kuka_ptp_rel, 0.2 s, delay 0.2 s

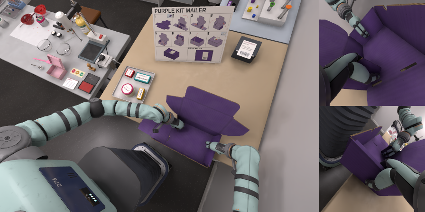R joints 47 53 -55 65 132 -84 -68, 476 -295 834, 1 -5 -100, -16 99 -5, 15, tips 13 33 102, 18 60 105, 4 60 105. L joints 51 12 -59 71 65 -57 9, 459 -87 815, 0 0 -100, -42 91 0, 0, tips 16 -30 104, 19 -41 105, 3 -40 105. Torso joints 306. Base. Camera 346 -177 1623, 17 29 -94, 62 -77 -13

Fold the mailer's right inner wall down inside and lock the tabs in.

R: PTP_REL {A1 0.16, A2 0.08, A3 0.11, A4 -0.35, A5 0.30, A6 -0.43, A7 -0.10}
R: GRIP(0.0)
R: SET_thumb({thumb_x 0.3, thumb_y 1.2, thumb_z 0.1})
R: SET_middle({middle_x -0.3, middle_y -2.5, middle_z 0.2})
L: GRIP(0.1)
